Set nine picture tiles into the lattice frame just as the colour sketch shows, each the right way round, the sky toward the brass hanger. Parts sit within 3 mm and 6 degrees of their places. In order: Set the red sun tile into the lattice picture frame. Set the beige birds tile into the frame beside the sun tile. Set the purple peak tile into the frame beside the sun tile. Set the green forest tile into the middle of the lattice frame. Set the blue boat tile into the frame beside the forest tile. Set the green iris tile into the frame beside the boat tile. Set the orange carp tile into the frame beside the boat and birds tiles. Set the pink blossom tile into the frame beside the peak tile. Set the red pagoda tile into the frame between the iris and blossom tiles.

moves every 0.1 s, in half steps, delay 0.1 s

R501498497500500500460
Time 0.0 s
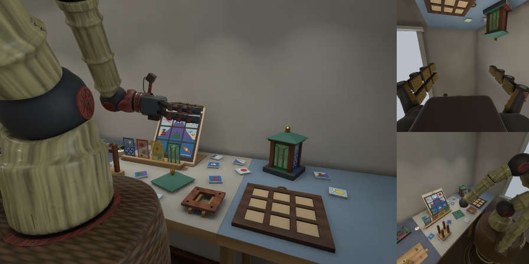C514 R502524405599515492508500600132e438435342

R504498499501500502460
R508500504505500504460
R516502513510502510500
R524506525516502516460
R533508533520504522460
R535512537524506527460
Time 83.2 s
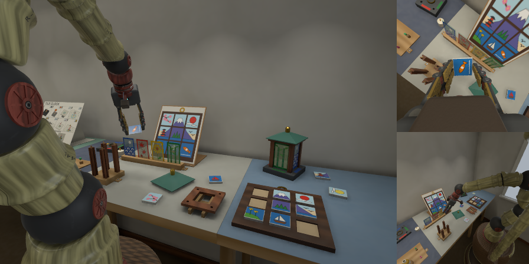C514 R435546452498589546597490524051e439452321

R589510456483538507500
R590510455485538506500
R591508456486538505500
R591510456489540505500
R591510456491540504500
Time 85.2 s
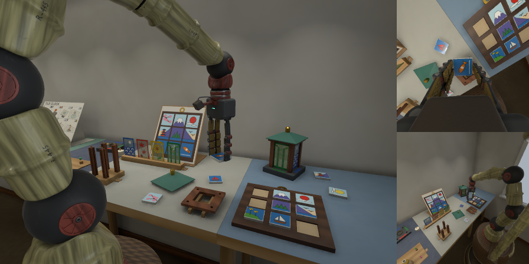C514 R518560410500600501550500413051e448451342

R588520437501542497500
R586522434499542498500
R584524432498540497500
R582528429499540498500
R579530424499540498500
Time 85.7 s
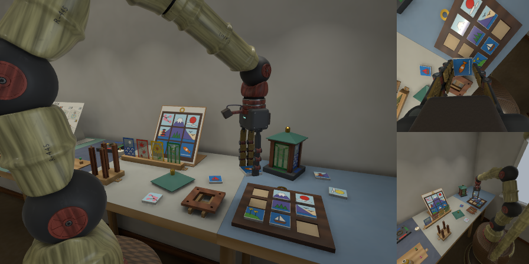C514 R540565395500600500516500401051e459453344

R576532421499540498500
R575538419498540497500
R573542423502538492500
R568546429502536489500
R554548441500532493500
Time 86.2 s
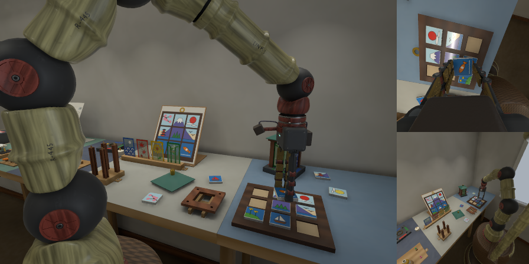C514 R560575376501600501481501402051e471457344

R541550454498526501500
R525544473497518507500
R513530486499510506500
R502512496498504501500
hold
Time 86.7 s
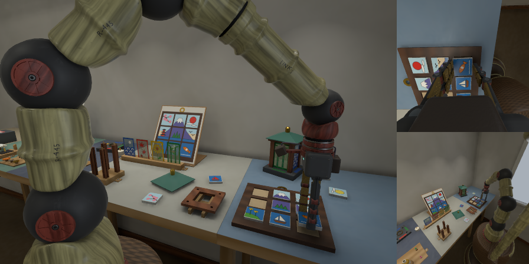C514 R569587366500600500462500408051e482462344

hold
hold
hold
hold
R497496499
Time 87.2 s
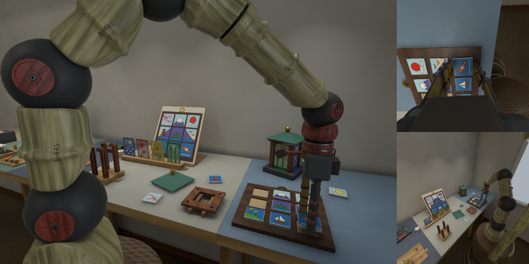C514 R569587366501600499462500408051e483462344

R496496501
hold
R496496501
hold
hold
hold
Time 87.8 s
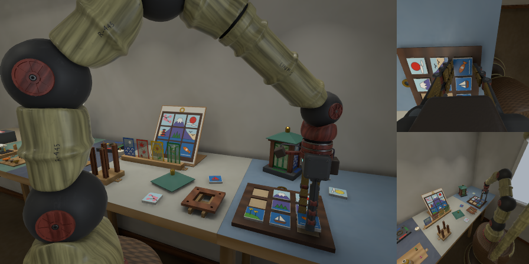C514 R569587366501600499462500408051e482462344

R498502497
R498506497501502502500
R498510497
R499508498
R497508499
R497506499
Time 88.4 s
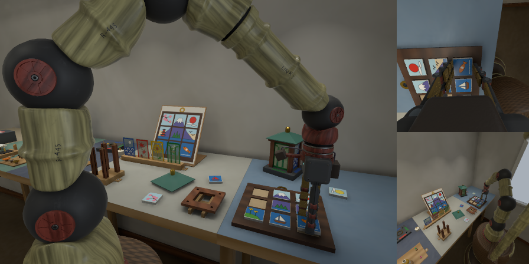C514 R569590366500600500461500408051e484463344

R496506498
R496506498499500498510
R496502498499500498505
R497498499
hold
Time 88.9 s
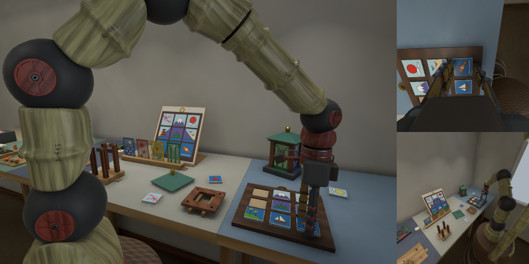C514 R569591366500600499461499408051e484463344

hold
hold
hold
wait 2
R499486498
R496472501500500500510
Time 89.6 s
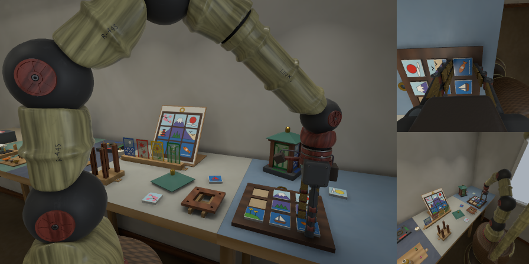C514 R569591366500600499461499408056e484463344

R482454512
R463444528
R440446551502498499500
R422460566
R410476577501498502500
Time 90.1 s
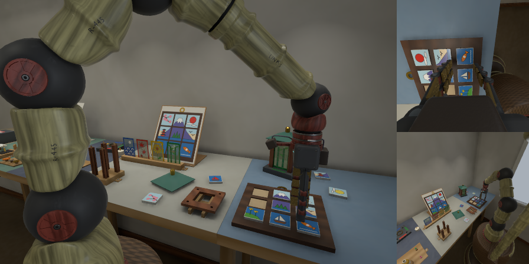C514 R563581371501600499461500408060e476459344

R408484578
R407488576501498502500
R405488573
R399488565501498502500
R392490555501496502500
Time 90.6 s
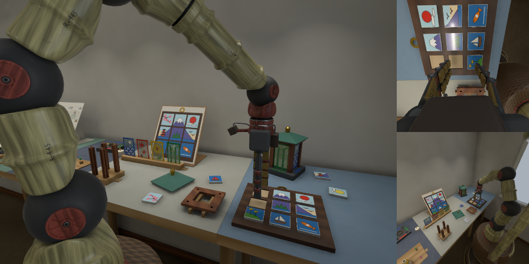C514 R540577390501600499463499407066e461455345

R385492541
R381494528
R379494518502498503500
R377496515
R377496512502498503500
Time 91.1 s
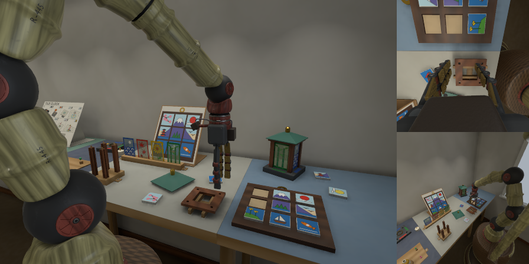C514 R512576400502600499465499406066e446452339

R378496509502498503500
R378498509502498503500
R378500509
R378506509501498504500
R382512508501496504500
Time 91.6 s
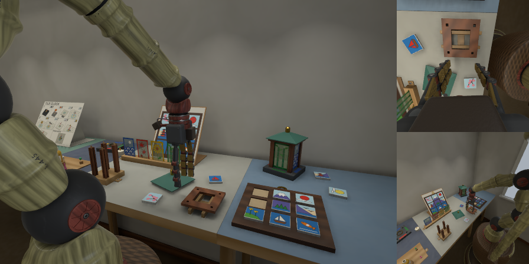C514 R482576403502600500466500406066e435452327

R396522508
R417530506
R446532503
R474526501
R492514498
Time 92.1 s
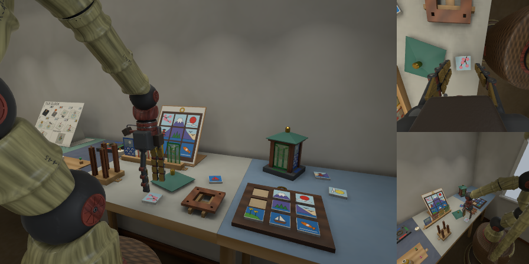C514 R459582405502600499468500405066e436452322

hold
hold
hold
R502498499
hold
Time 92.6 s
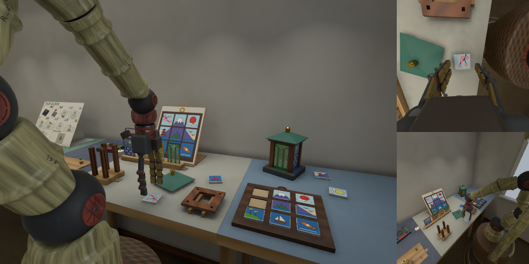C514 R457584405500600500468500405066e437453323

hold
R503498498
hold
R503500498
hold
R502498499
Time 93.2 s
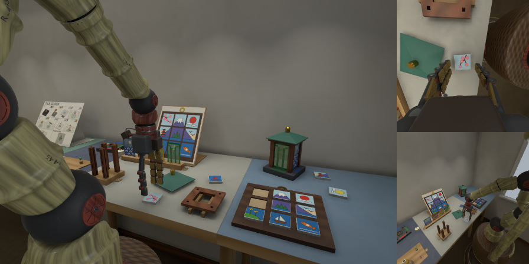C514 R458584405500600500468500405066e437453324

hold
R502502499500498500500
R503514498
R503526498500496500500
R502532496
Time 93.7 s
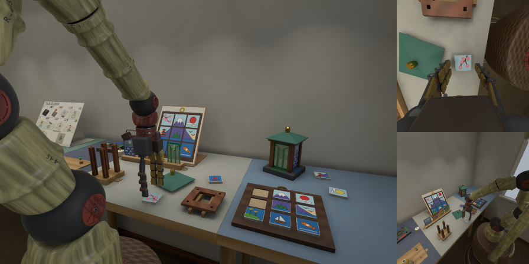C514 R458586405500600500469500405066e437453325

R502530496500498500476
R501524497
R502516499
hold
hold
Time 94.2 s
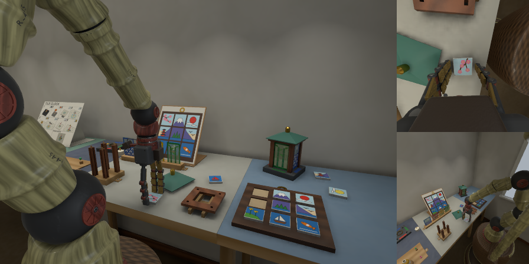C514 R458593405500600499470499404064e438454330

hold
hold
Re495522479
Re495522479
Re494516485
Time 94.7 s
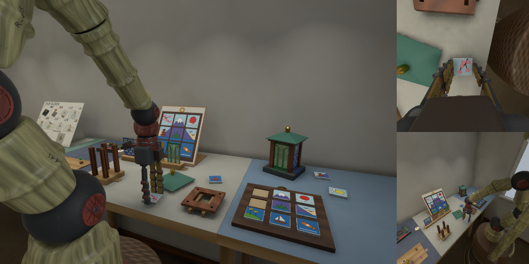C514 R458593405500600499470499404051e438454330

hold
hold
R501486497
R501474497500498500500
R503462498500490500500
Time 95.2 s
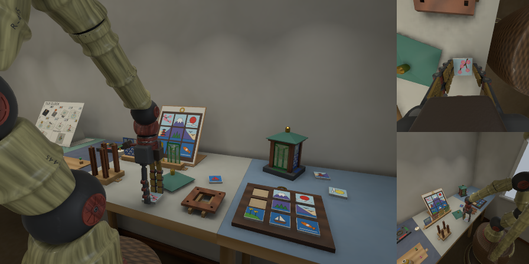C514 R458592405500600499470499404051e438455329

R508458497500478500500
R515452497500468500500
R524450496500464500500
R532452497500462500500
R538458496499460498500
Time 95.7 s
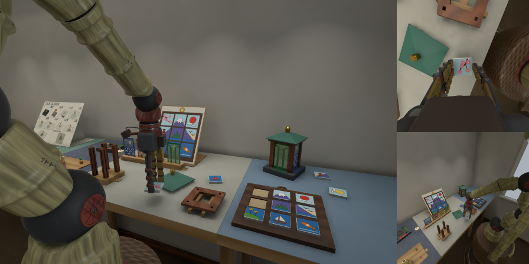C514 R461581405500600500493500400051e436454322

R543464495499458498500
R545468495499460498500
R547472494499460498500
R545474495499460498500
R545476495499460498500
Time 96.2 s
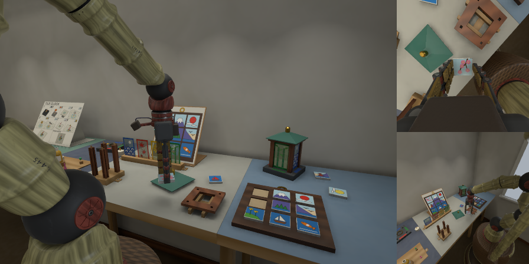C514 R472573404500600500528500404051e434453321

R545478495501460497500
R547480494501460497500
R547480494500460500500
R545482495500460500500
R547486497499460498500
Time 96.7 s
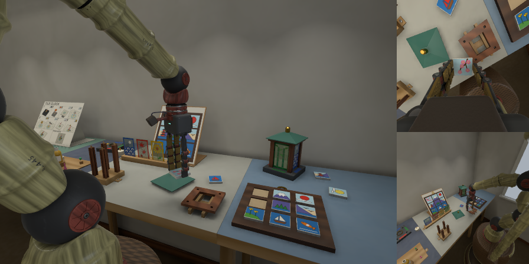C514 R483569403500600500559500419051e434452324

R547490497501460497500
R547492497499460498500
R546496500499460498500
R547496501499460498500
R544500501499460498500
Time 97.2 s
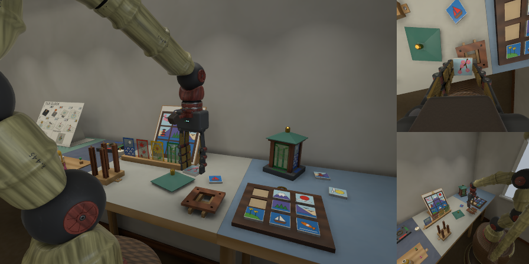C514 R495567403500600500583500445051e436451329

R544500501501460497500
R544502501501460497500
R546502503502460499500
R546504503500460500500
R545504505499460498500
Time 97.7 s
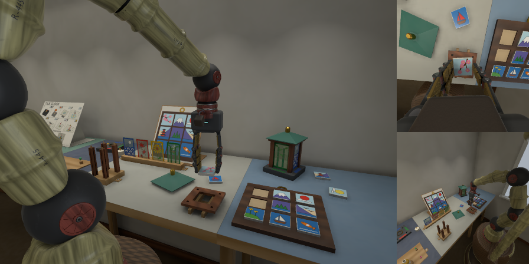C514 R506568404500600501597501477051e442451336

R544506504499460498500
R544506504501460497500
R546506503502460499500
R544506504501460497500
R544506504499460498500
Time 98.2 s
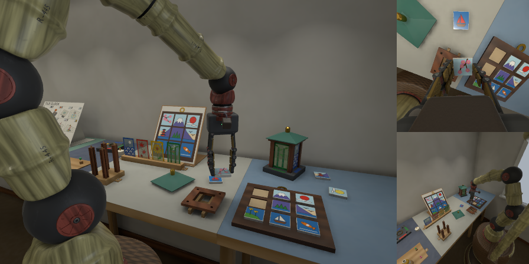C514 R518570406499600501599500512051e449452342

R544508504499460498500
R545508505500460500500
R545508505501460497500
R545510505501460497500
R544510504499460498500
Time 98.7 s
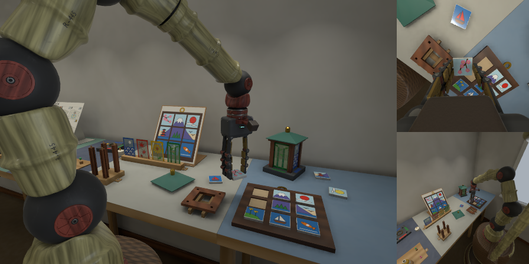C514 R528573407499600500591500542051e458454348

R547512504500460500500
R547514504500460500500
R545516505501460497500
R545518505501460497500
R545522505501460497500
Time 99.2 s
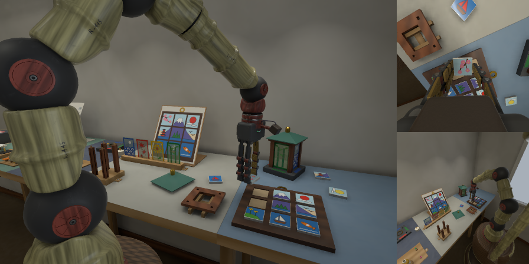C514 R541578409499600500568500574051e467457353

R542526505500460500500
R534530503499464498500
R524528503501470497500
R513522501501480497500
R504514499502488499500
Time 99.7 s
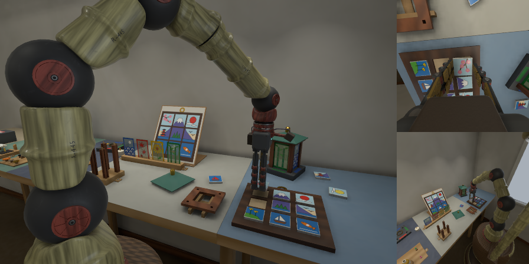C514 R551585411499600500542500591051e476462358

R499506498500494500500
hold
hold
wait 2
Re494512499
R494494499
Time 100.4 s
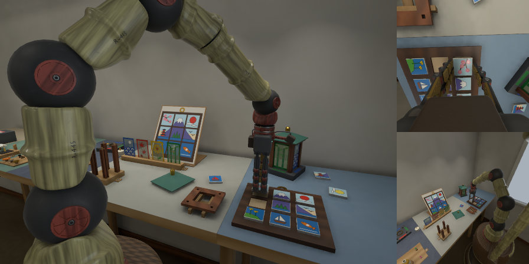C514 R551587410499600500539500592051e478463359

hold
hold
hold
R499502498
R501508497
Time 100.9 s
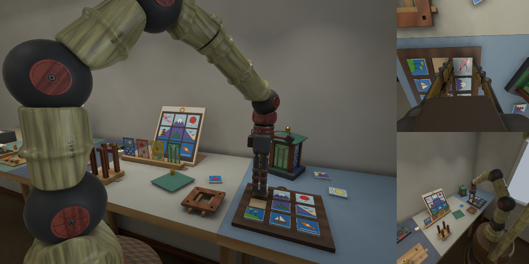C514 R550587410499600500539500592051e477463359

R501512497
R502510499
R499508498
R497506499
R496506498
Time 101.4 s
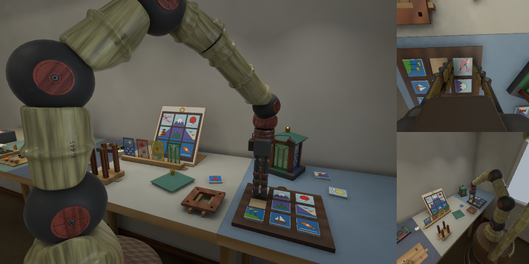C514 R551590410499600500539500592051e478464360

R497504499502500499510
R499500498502500499505
hold
R499498498
hold
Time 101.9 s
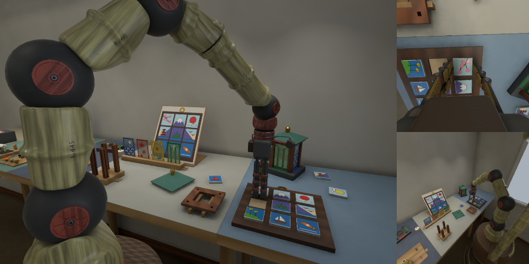C514 R551591410499600500539500592051e479464360

Re501510502
hold
hold
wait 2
R497488499
R497478499500500500510
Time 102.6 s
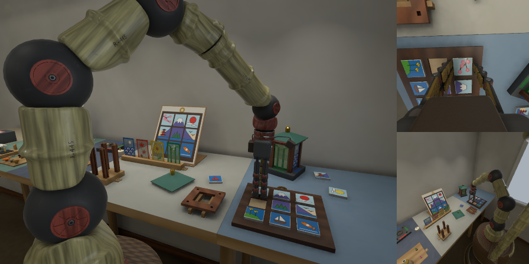C514 R551591410500600501539500592056e478465360

R497460499504498495500
R501450502508498487500
R516444513514498478500
R537448528518498473500
R554458543520496472500
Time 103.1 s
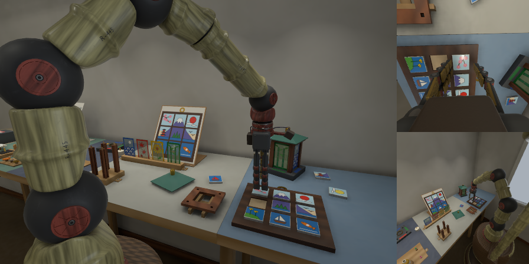C514 R552582411508600506537492592062e472461355

R560468548520496472500
R555474545518498473500
R544478535514498478500
R529482524510498483500
R517488515508500490500
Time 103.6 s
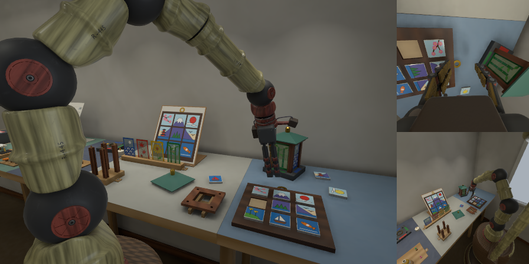C514 R566575422529594520531471590066e470461354

R507492507
hold
hold
hold
B499497500
B497490500
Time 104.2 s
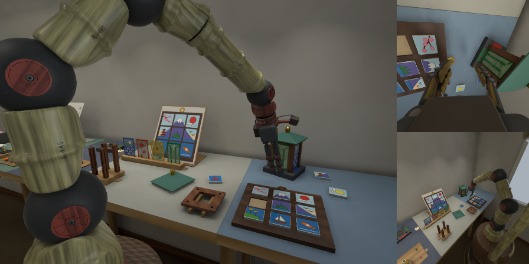C514 R568574424533592523530467589066e470461354

B494478500
B492467500
B489457500
B487450500
R501498497 B485445500
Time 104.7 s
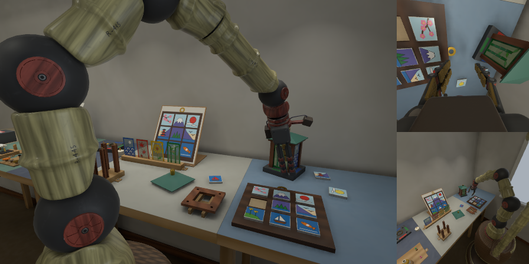C514 R579574418533592523530467589066e481461348

B485444500
B486446500
B487451500
B489457500
B491467500
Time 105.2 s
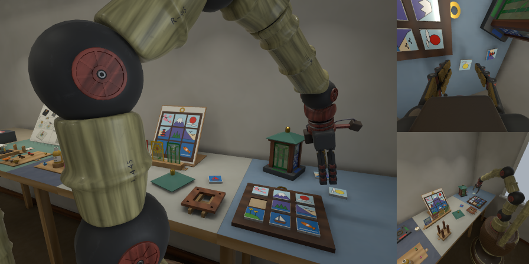C514 R603575404532592524530467589066e505461334

B494478500
hold
hold
hold
hold
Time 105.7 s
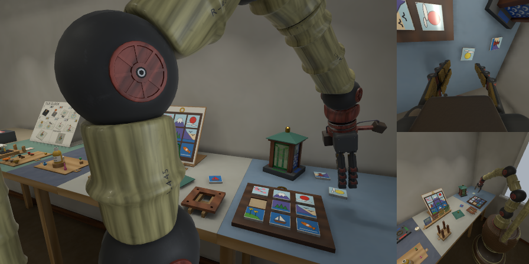C514 R611574399532592524529467589066e513461329

hold
hold
hold
hold
R500496507502500499500
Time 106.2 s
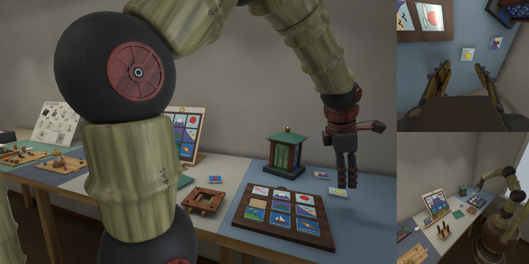C514 R612574399532592524530467589066e513461329

R504496519503500498500
R510494542505498497500
R516492562502498499500
R520494581495498511500
R524496595488498521500
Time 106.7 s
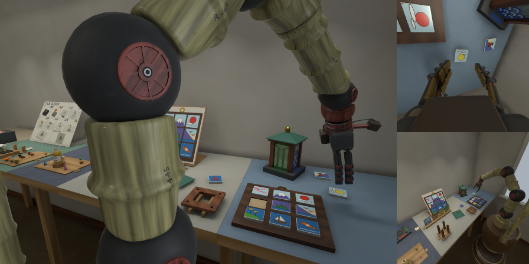C514 R614574406533591525529465589066e516462333

R526498594483496524500
R524500588481496525500
R523502579483498524500
R523504576483498521500
R523512572484498519500
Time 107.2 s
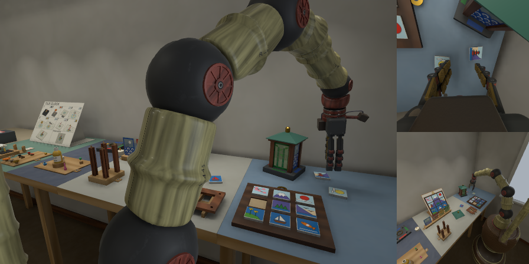C514 R620574429514598512532485593066e535476354

R518528561487498516500
R513542544489500512500
R508540522495500506500
R501524509
R497508499
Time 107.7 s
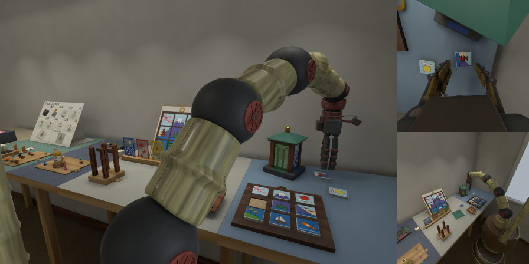C514 R625583443500600500532500595066e549496371

Re507534507
R499498498500500500500
hold
hold
hold
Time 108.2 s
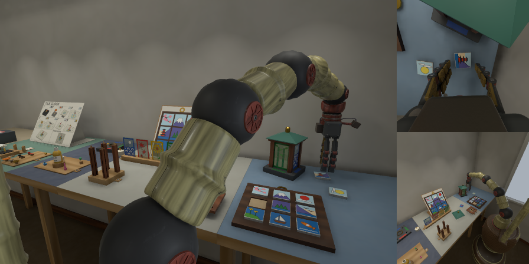C514 R625584443500600500532500595066e549498371

hold
hold
hold
R496496498
hold
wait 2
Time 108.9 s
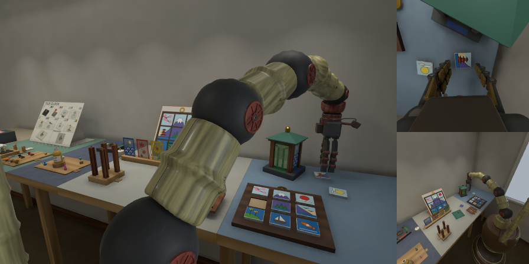C514 R625584443500600500532500595066e549498371

hold
R499502498
R499510498500498500500
R499524498
R497530499
R497530499
